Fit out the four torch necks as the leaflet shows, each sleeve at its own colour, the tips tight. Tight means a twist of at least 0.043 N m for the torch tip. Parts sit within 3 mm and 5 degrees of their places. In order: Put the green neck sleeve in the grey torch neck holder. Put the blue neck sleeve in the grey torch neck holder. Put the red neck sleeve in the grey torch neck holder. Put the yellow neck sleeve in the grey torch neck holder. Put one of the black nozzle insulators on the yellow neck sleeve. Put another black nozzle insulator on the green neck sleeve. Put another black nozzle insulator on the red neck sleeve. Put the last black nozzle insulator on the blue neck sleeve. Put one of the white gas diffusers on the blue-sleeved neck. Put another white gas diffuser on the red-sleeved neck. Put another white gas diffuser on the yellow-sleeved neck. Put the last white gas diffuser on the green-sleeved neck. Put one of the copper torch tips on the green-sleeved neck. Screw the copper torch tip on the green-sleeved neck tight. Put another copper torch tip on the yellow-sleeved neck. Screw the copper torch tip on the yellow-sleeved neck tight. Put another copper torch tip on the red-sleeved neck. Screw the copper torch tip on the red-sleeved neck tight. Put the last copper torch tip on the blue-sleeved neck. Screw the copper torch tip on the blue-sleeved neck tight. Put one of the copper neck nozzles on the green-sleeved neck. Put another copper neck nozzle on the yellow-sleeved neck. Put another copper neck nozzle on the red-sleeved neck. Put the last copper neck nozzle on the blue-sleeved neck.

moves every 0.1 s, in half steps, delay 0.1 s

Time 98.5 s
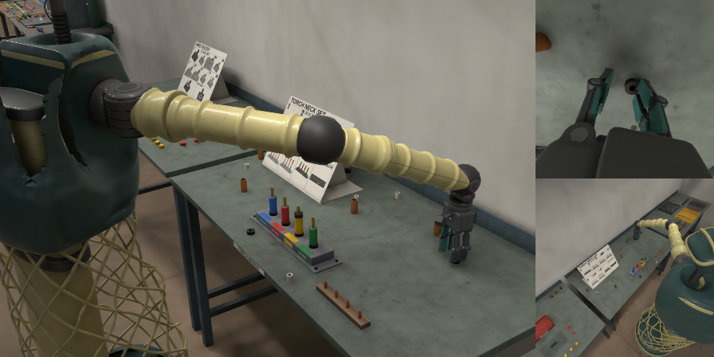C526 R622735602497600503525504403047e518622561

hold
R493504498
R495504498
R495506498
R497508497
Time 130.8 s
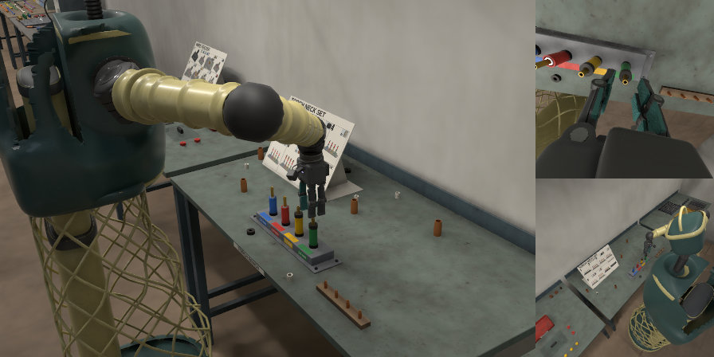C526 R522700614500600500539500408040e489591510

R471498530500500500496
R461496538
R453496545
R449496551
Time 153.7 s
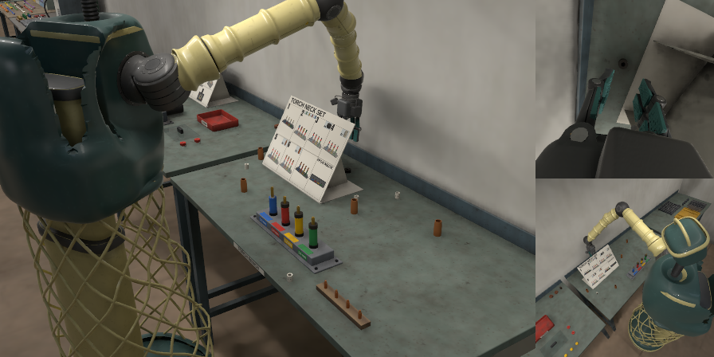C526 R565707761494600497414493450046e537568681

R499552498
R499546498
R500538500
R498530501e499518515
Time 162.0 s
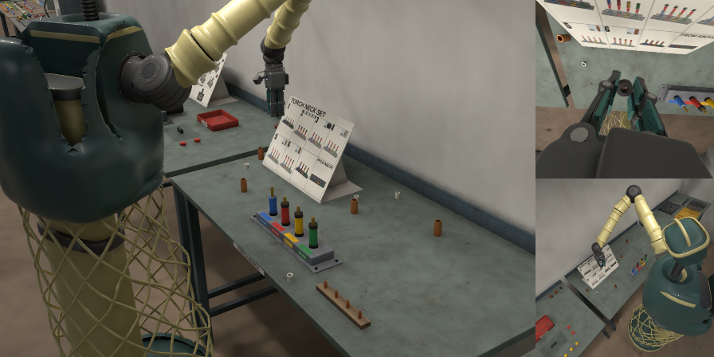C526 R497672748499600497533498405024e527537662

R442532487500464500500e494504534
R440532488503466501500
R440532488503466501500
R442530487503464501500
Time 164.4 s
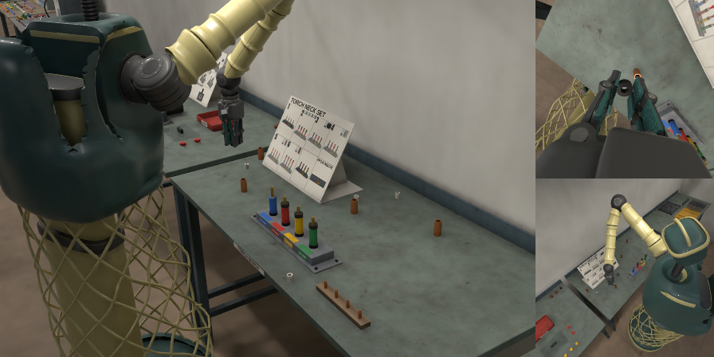C526 R459695739500600500586500449024e520544693

hold
R498500501
hold
R500500500
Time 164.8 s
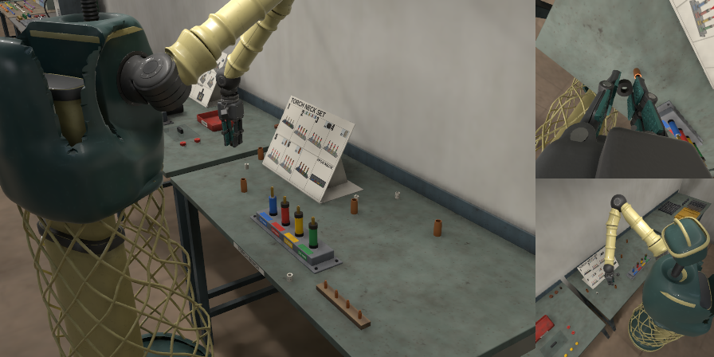C526 R459695739500600500587500450024e520544693

B500500494
B500500482
B500500469
R500500496 B500500458
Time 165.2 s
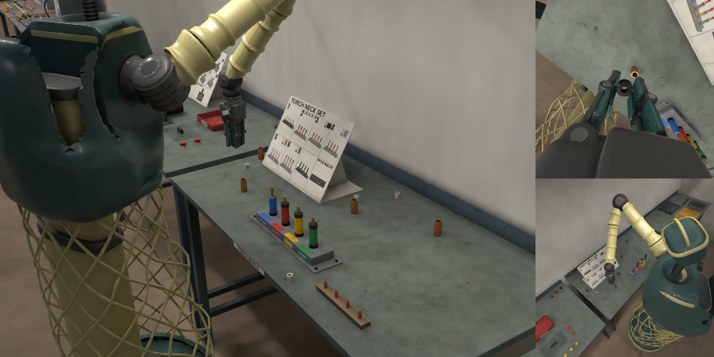C526 R462695736500600500585500447024e520544689

R500500496500502500500 B500500447
R501498497 B500500438
B500500432
B500500428
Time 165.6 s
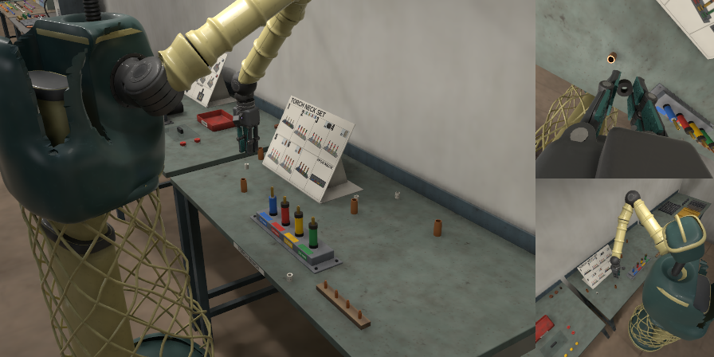C526 R475695718500600500574500433024e525544664

B500500426
B500500426
B500500428
B500500434
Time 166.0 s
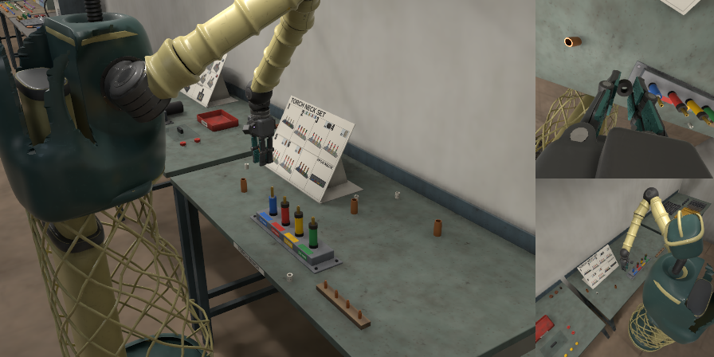C526 R487695691500600500557500418024e523544628

B500500441
B500500450
B500500461
R499500503 B500500473
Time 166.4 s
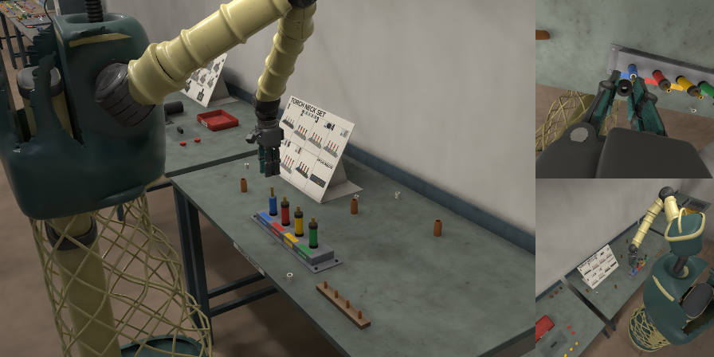C526 R492695670500600500542500409024e516544600

R500500504 B500500485
hold
R500500504
hold
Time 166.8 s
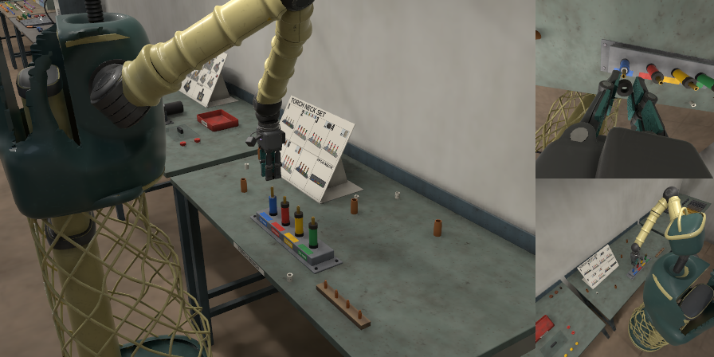C526 R493695665500600500538500408024e513544592

hold
hold
R501506502497500499500
R500512504496500500500
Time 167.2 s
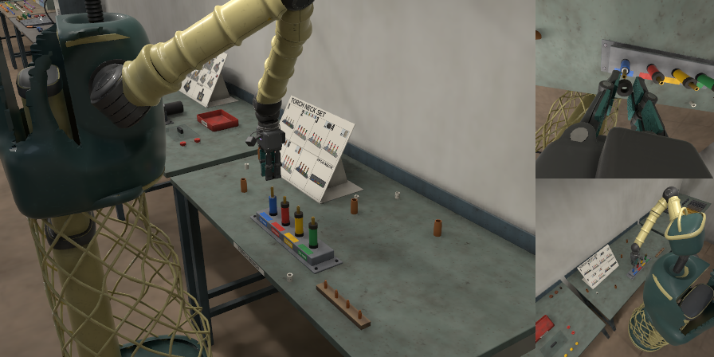C526 R493695666500600500538500408024e513544592

R500518504494500500500
R500520504491500499500
R501518502
R501516502497500499500
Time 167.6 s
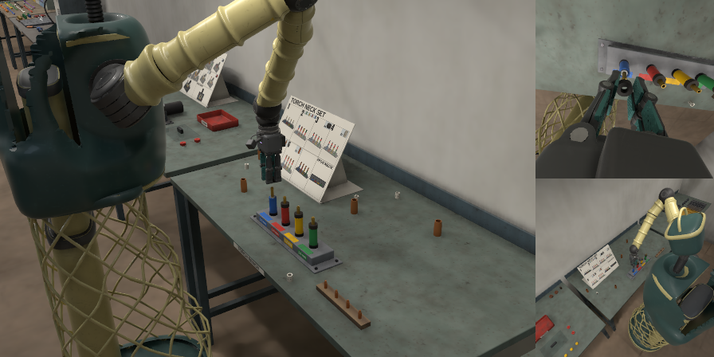C526 R493699667500600494538495408024e515546599

R499514498
R499510498
R500508500
hold
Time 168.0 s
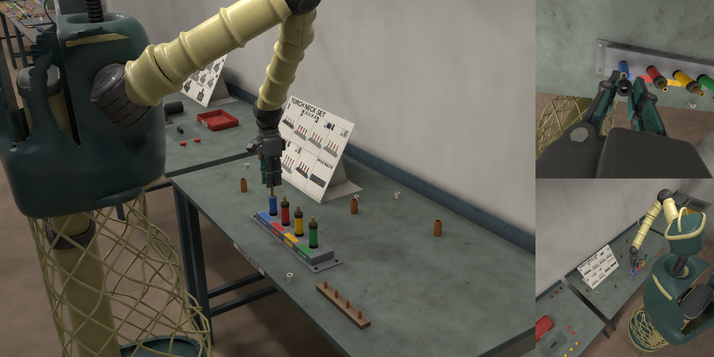C526 R493702666501600494538494408024e516548602

R498502501
hold
R500500500
hold
hold
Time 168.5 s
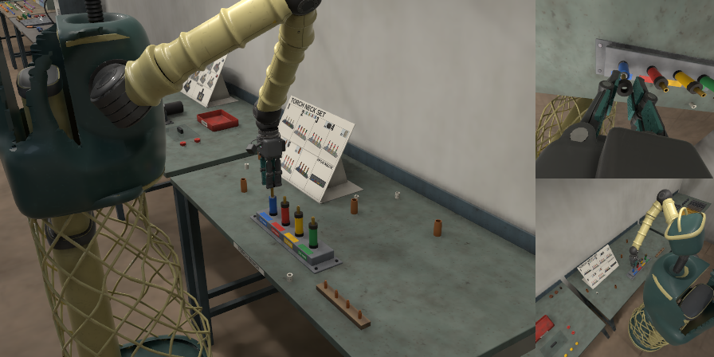C526 R493702666501600494538494408024e517549602

hold
R501502502
R501504502
hold
R498502501
R498502501
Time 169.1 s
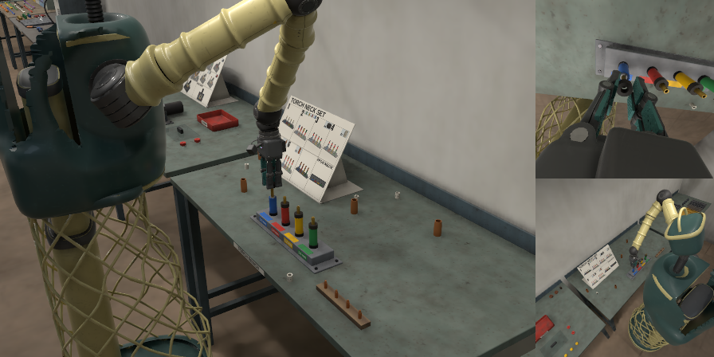C526 R493703666501600494538494408024e517549602

R498504501
R500504500
R500504500
R500504500
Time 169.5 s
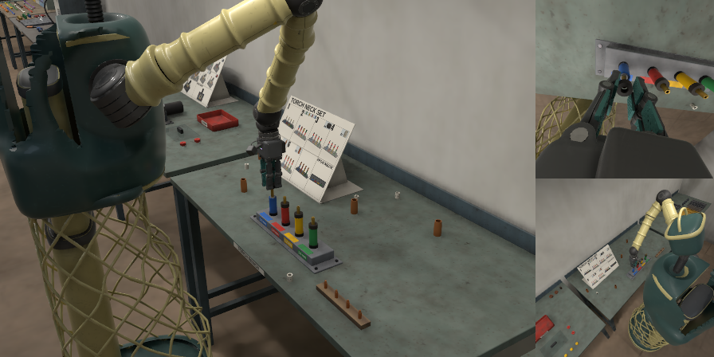C526 R493704666501600494538494408024e517550603

R498506501
R498510501
R500512500
R500510500
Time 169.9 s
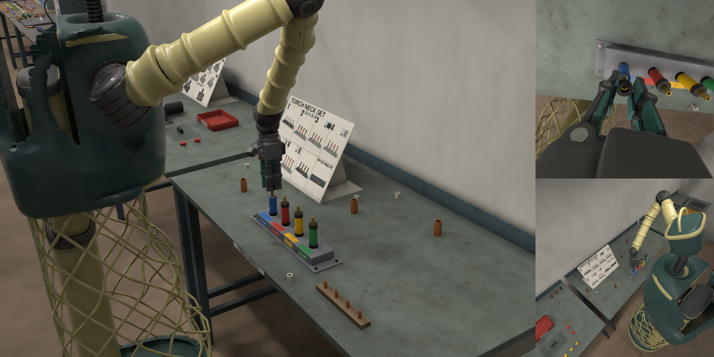C526 R493705666501600494538494408024e518551604

R500510500
R500510500
R498510501
R498512501
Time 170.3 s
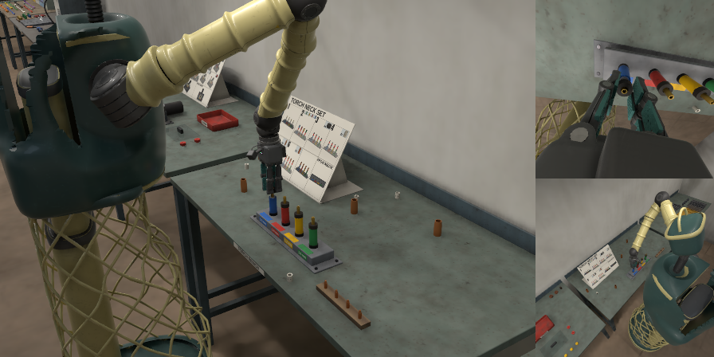C526 R493708666501600494538494408024e519553605

R500512500
R500510500
R500510500
hold
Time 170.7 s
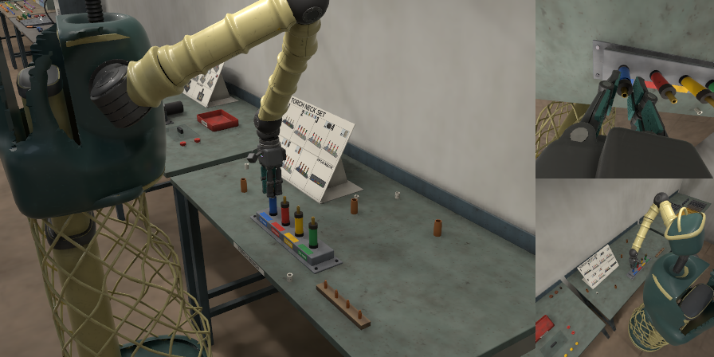C526 R493710666501600494538494408024e520555606

R498504501
hold
R500502500
R500504500
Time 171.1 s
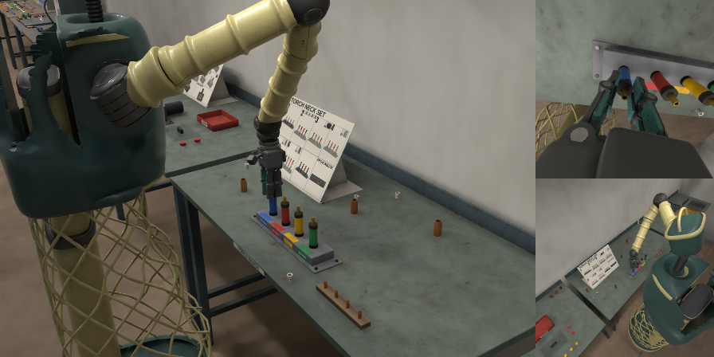C526 R493712666501600494538494408024e520556606

hold
R500502500
R500500500
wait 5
R499500503500500500516
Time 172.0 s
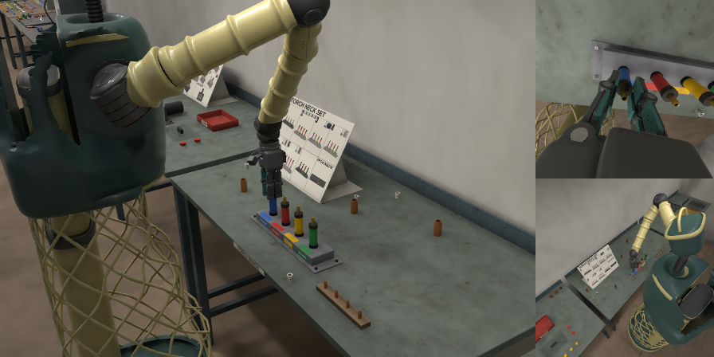C526 R493712666501600494538494408024e520556606

hold
R500500500
hold
hold
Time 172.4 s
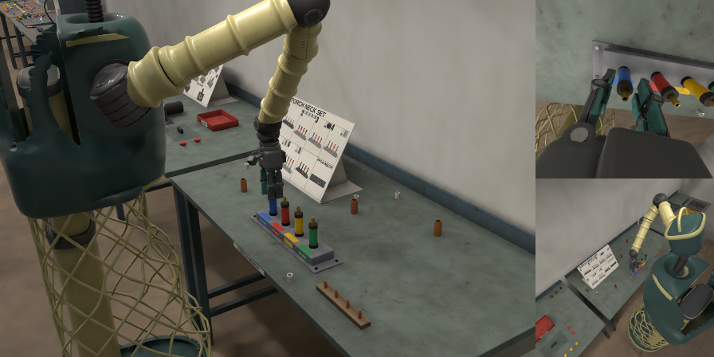C526 R493712666501600494538494408040e521556607

hold
R498490501
R498480501
R500468500
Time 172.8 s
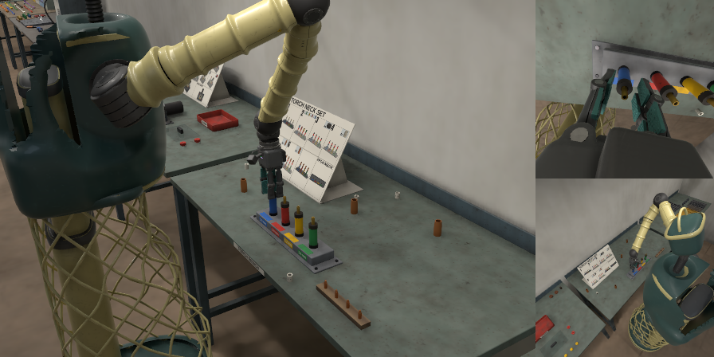C526 R493711666501600494538494408040e520556606

R499458503
R497448510
R497446520
R490462548
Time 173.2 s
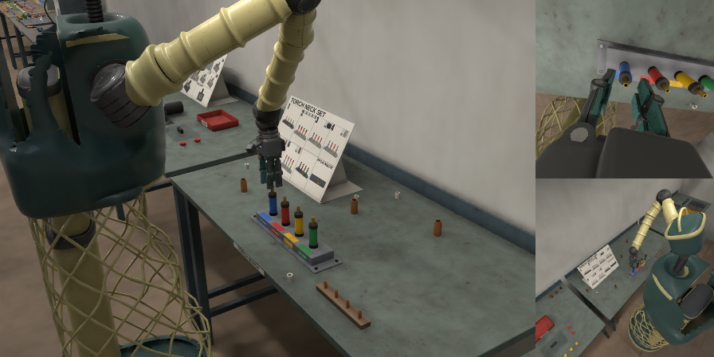C526 R493701668501600494538494408040e517548603

R483482575
R481494588501500502500
R480498591503500501500
R480500589
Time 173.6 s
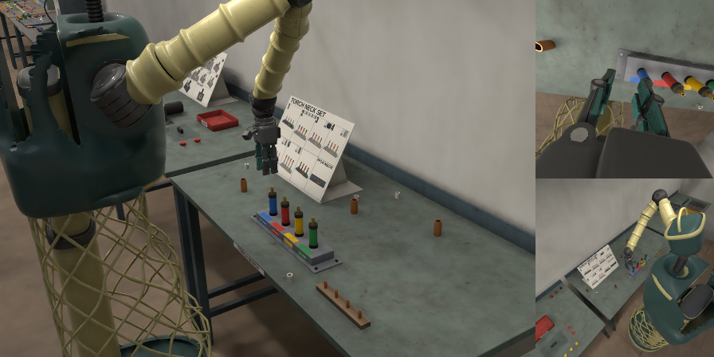C526 R489697684500600494538494408040e515546614

R480500589
R480500589503500501500
R480500591504500500503
R480500589504500500503
